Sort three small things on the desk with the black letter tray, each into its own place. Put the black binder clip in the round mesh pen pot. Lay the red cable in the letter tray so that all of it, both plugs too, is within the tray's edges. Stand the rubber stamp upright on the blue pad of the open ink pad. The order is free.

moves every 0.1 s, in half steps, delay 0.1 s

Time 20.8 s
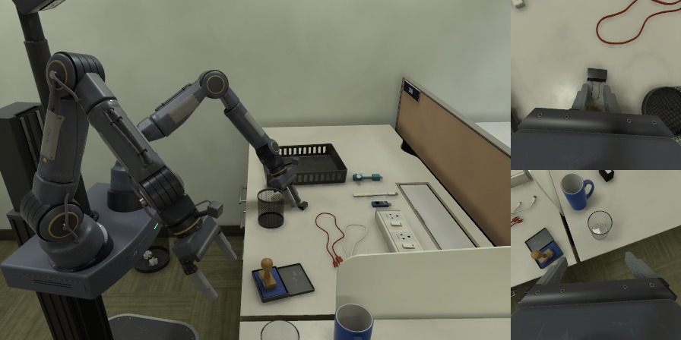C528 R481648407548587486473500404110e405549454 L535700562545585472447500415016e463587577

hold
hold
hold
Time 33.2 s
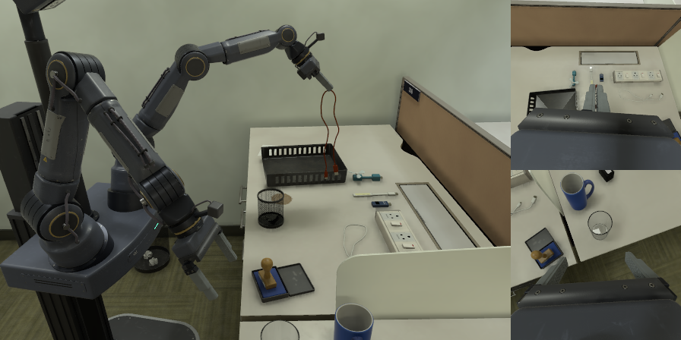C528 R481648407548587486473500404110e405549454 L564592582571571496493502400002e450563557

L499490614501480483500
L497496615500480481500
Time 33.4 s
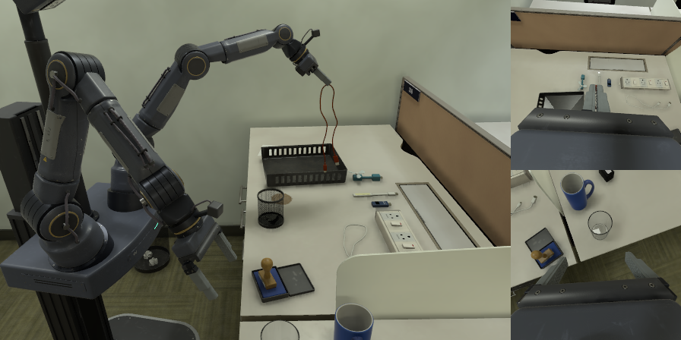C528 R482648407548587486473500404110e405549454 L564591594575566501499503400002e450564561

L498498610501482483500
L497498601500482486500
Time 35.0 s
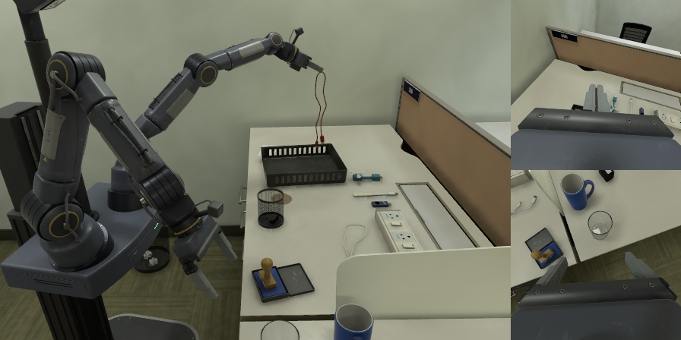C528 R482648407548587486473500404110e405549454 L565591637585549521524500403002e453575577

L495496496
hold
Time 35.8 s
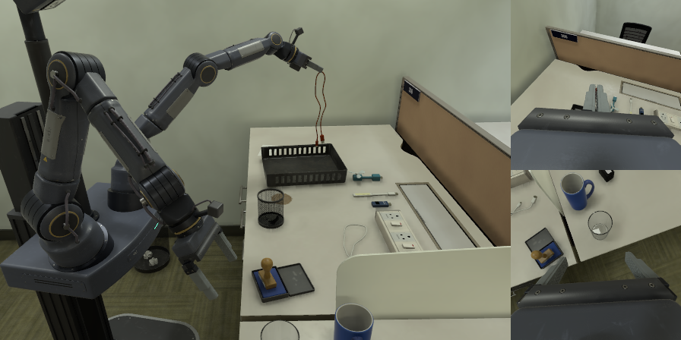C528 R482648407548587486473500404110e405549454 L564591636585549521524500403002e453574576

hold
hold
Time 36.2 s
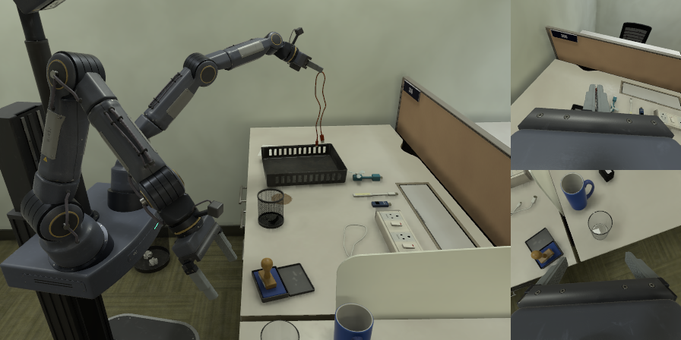C528 R482648407548587486473500404110e405549454 L564591636585549521524500403002e453574576

hold
hold
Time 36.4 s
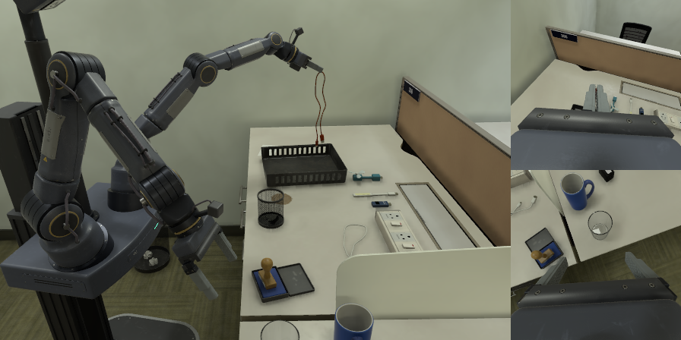C528 R482648407548587486473500404110e405549454 L564591636585549521524500403002e453574576

hold
hold
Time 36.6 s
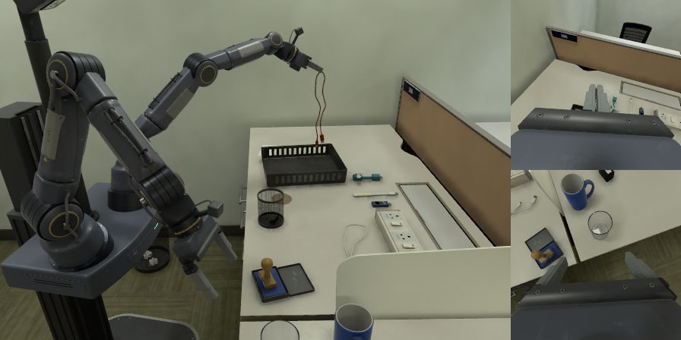C528 R482648407548587486473500404110e405549454 L564591636585549521524500403002e453574576

hold
L496510498498500501500
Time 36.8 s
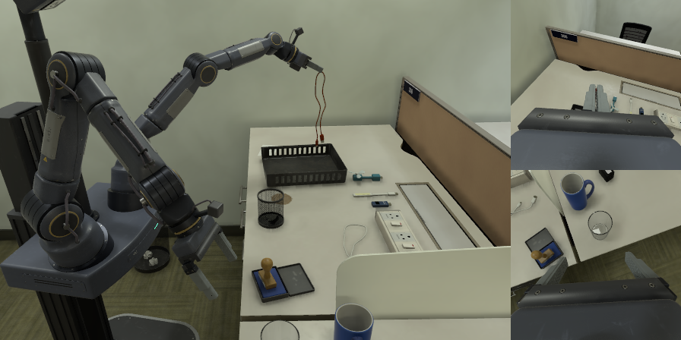C528 R482648407548587486473500404110e405549454 L564591636585549521524500403002e453574576

L496528498499500506500
L499556498497500511500
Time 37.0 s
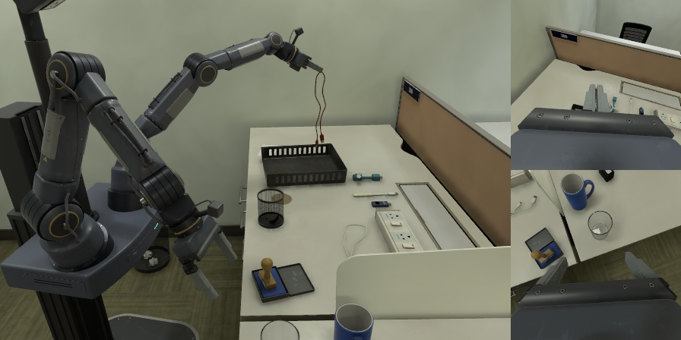C528 R482648407548587486473500404110e405549454 L564593636584550521524500403002e453574576

L499580498496500517500
L490600499494498520500
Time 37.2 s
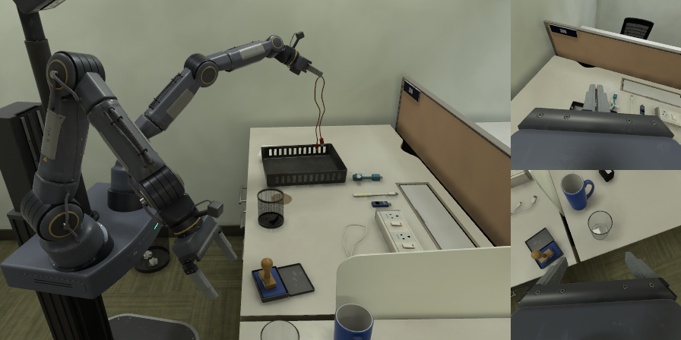C528 R481648407548587486473500404110e405549454 L565599636582554521524500403002e455576577

L482610497493498523500
L472604496493498523500
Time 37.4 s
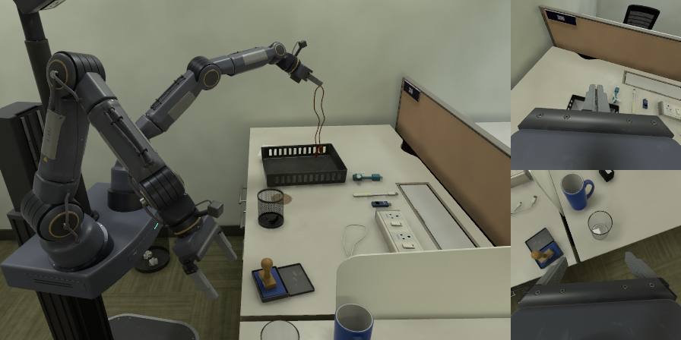C528 R482648407548587486473500404110e405549454 L564611637577561520525500403002e457578576

L462602496494498520500
L455600495496496519500e507500489
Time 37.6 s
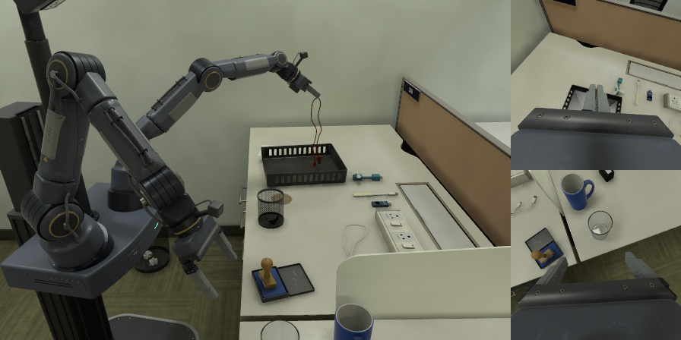C528 R482648407548587486473500404110e405549454 L561622636572567519526500403002e457579576

L452598495496496519500
L450600496494496520500
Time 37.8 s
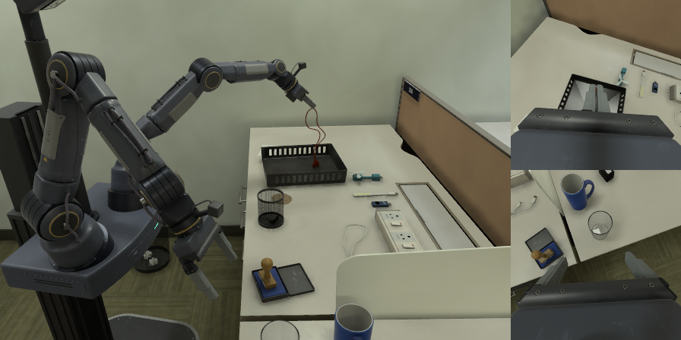C528 R481648407548587486473500404110e405549454 L556633636567572519527500404002e458578575

L450600496494496520500
L453600497494494520500
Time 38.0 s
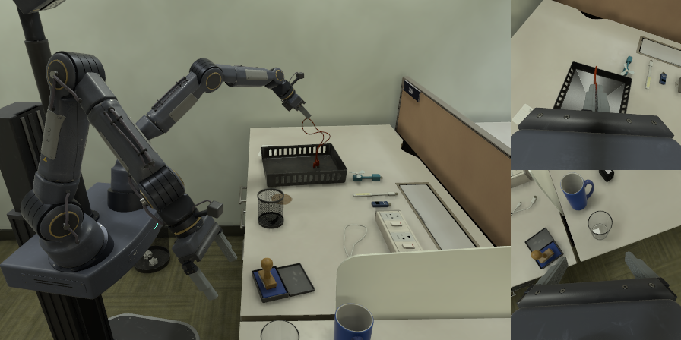C528 R482648407548587486473500404110e405549454 L551644636561577518529500404002e459579575

L455602495495496518500
L462598496497498514500
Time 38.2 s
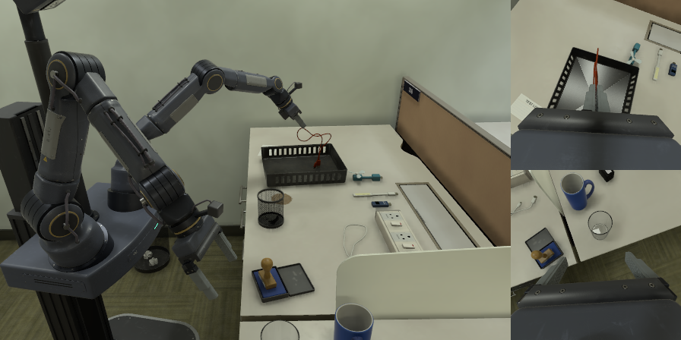C528 R482648407548587486473500404110e405549454 L547655636555582517531500405002e460582575

L467596497496498509500
L473598495497498507500
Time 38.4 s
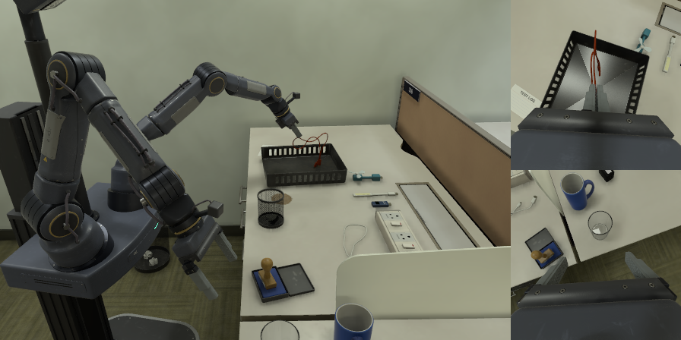C528 R482648407548587486473500404110e405549454 L543665635551584517531500405002e462585576

L477594498499500506500
L485578498
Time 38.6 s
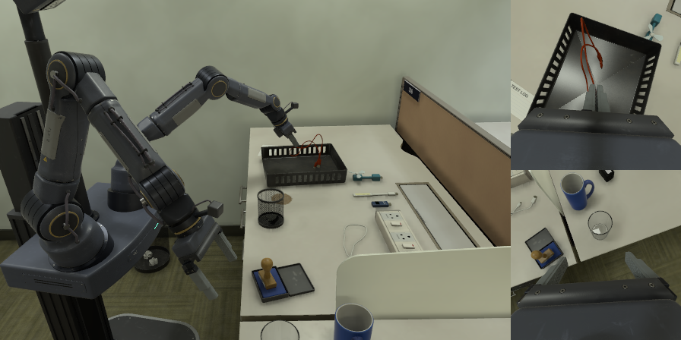C528 R482648407548587486473500404110e405549454 L540676635549586516532500405002e463589578

L489562497499500503500
L493552497
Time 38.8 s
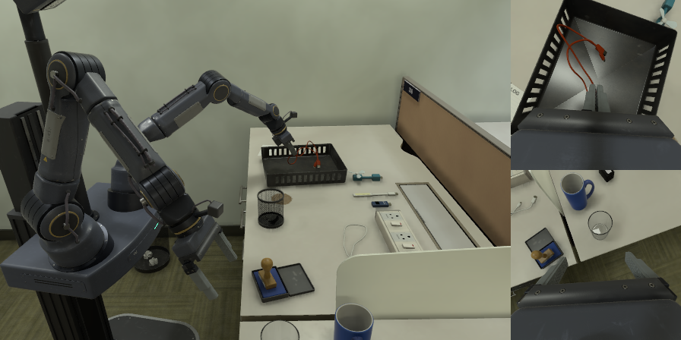C528 R482648407548587486473500404110e405549454 L539684635548586516531500405002e464592580

L497546499
L497540499
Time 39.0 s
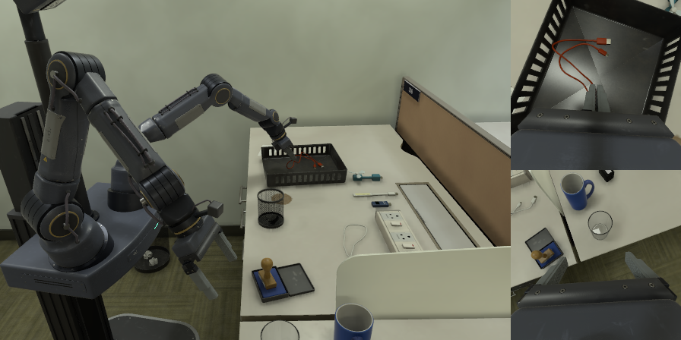C528 R482648407548587486473500404110e405549454 L539690635547587516531500405002e465595581

L499530498500500500524
L499514498
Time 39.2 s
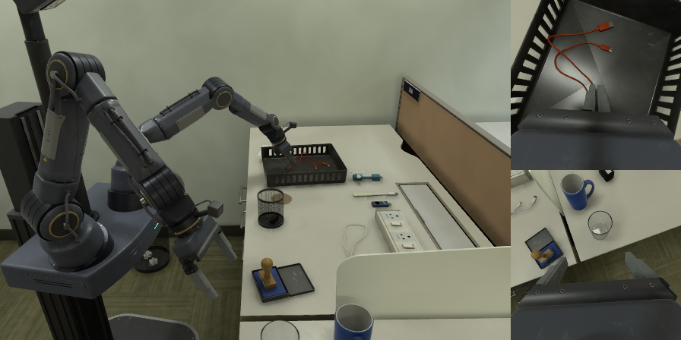C528 R482648407548587486473500404110e405549454 L539694635547587516531500405002e466597581

hold
hold
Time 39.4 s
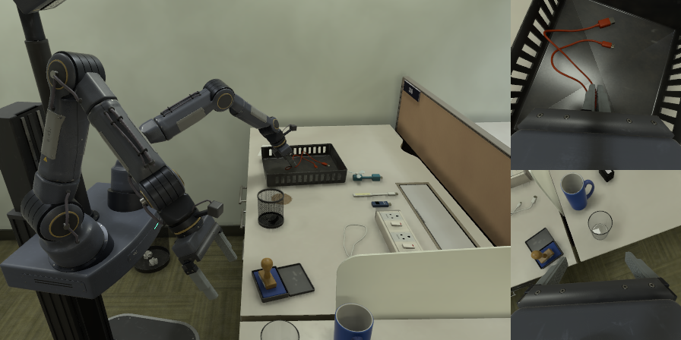C528 R482648407548587486473500404110e405549454 L539696635547587516531500405017e466598582

hold
hold
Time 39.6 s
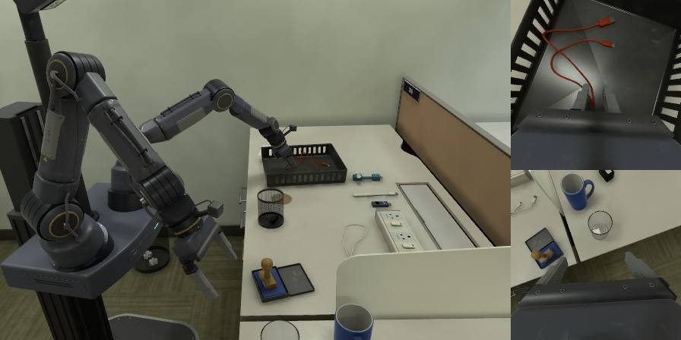C528 R482648407548587486473500404110e405549454 L539696635547587516531500405026e466598582

hold
hold
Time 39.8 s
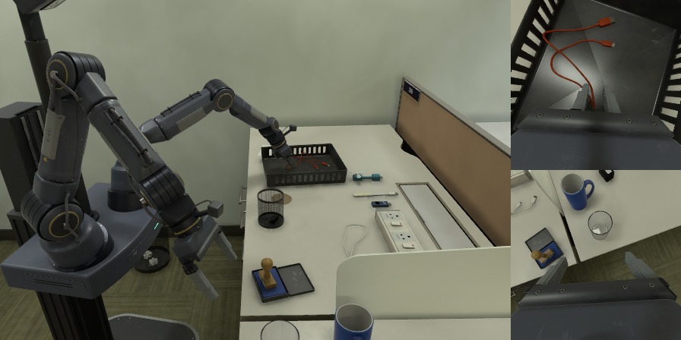C528 R482648407548587486473500404110e405549454 L539696635547587516531500405026e466598582

hold
hold
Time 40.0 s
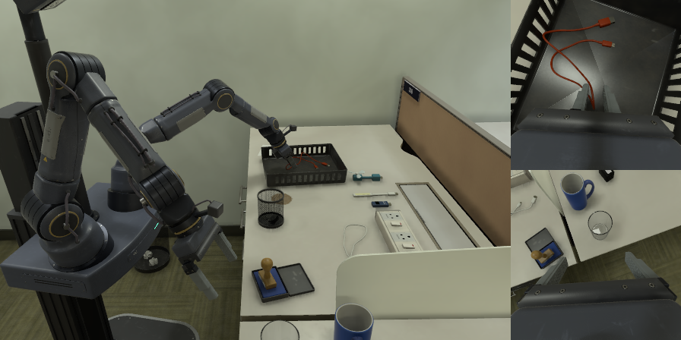C528 R482648407548587486473500404110e405549454 L539696635547587516531500405026e466598582

hold
L500498500
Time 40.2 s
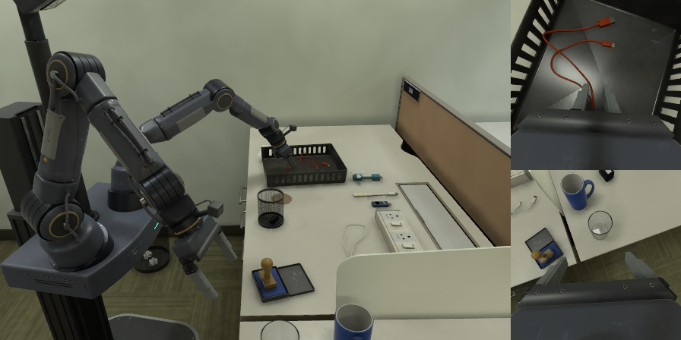C528 R482648407548587486473500404110e405549454 L539696635547587516531500405026e466598582

hold
hold
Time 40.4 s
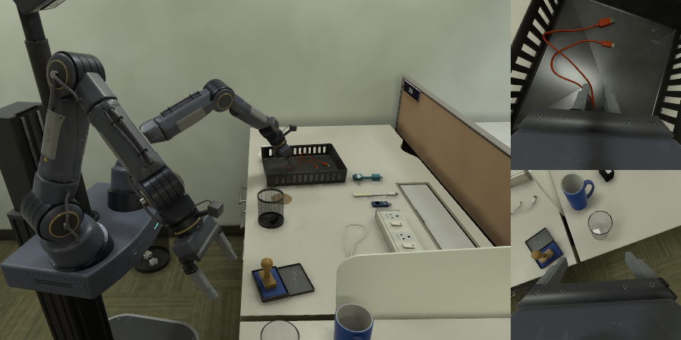C528 R482648407548587486473500404110e405549454 L539696635547587516531500405026e466598582

L497496499
L497494499
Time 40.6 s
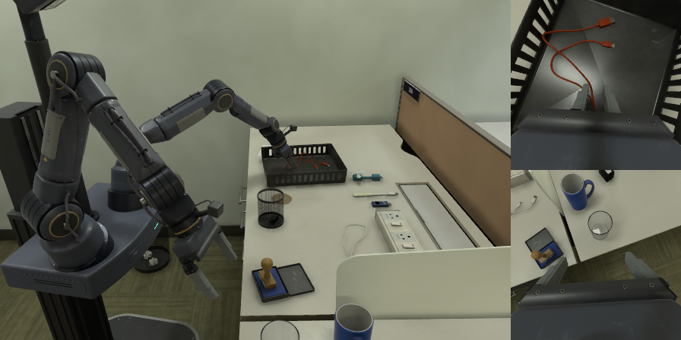C528 R482648407548587486473500404110e405549454 L539696635547587516531500405026e466598582

L496484498
L493468497
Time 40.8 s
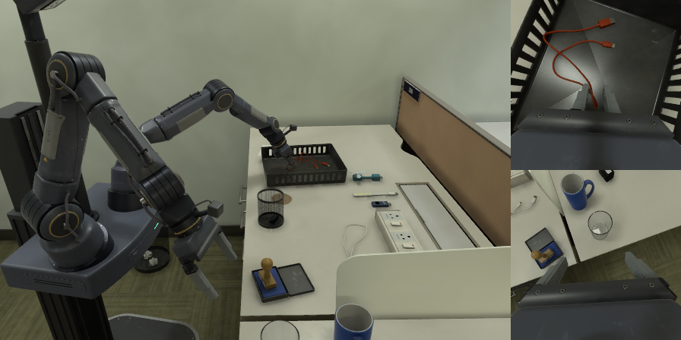C528 R482648407548587486473500404110e405549454 L539695635547587516531500405026e466598581

L491440496
L486414492
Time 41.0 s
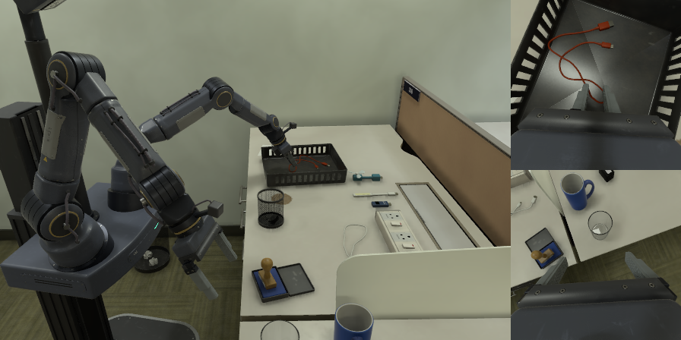C528 R482648407548587486473500404110e405549454 L538690635547587516531500405026e465594580

L484394482
L482388471499500498540
